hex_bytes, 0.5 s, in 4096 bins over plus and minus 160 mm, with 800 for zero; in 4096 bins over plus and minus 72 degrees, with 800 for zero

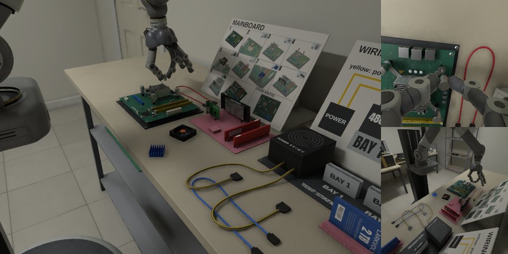R -106 348 1081, 5 100 4, 81 -6 59, 11, tips 0 -19 176, 30 103 173, 0 15 178, -30 100 174. Camera 434, -1 47 88, 100 2 0

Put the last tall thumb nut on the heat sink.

8137E789D800800800FFF800800800800800800800800800800800800
